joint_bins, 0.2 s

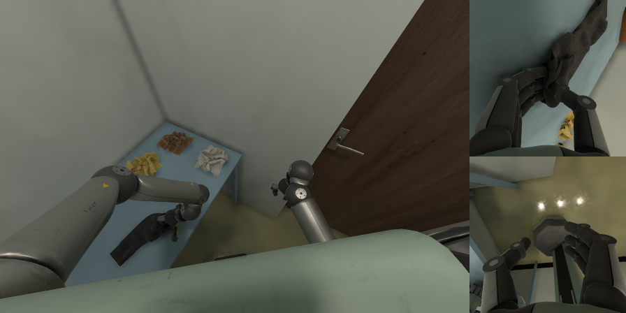R joints -12 10 -8 117 34 -105 107, 381 -271 935, 2 0 -100, -65 -76 -1, 57, tips 0 -38 145, 23 36 147, 0 36 147, -23 36 147. L joints 60 8 -129 73 -84 -33 79, 386 278 823, 9 66 -74, 11 73 67, 3, tips 0 9 142, 23 -10 145, 0 -12 146, -23 -10 145. Torso joints 941. Base. Head -9 54. Camera 126 -12 1657, 57 -9 -81, -15 -99 0

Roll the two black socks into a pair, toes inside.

128 128 128 128 128 128 128 115 128 128 128 128 128 128 128 128 128 128 128 128 128 128 128 128 128 128 128 0 128 128 128 128 129 128 128 128 128 128 128 129 128 128 128 128 128 128
